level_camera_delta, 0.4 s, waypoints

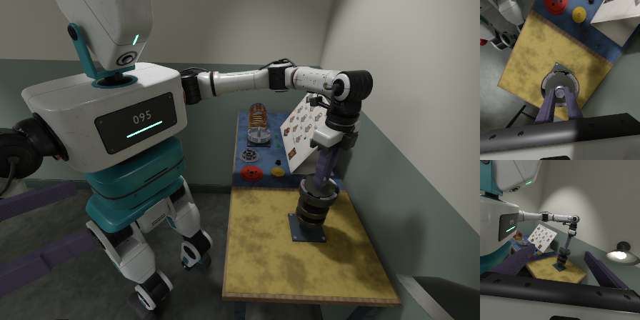R -229 247 199, 76 7 65, 65 -14 -75, 128. L 236 415 463, 0 100 0, 79 0 61, 23. Base. Camera 649, 1 61 79, 100 -1 0

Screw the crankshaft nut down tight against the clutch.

R499500499500500500500 L500500500500502500527
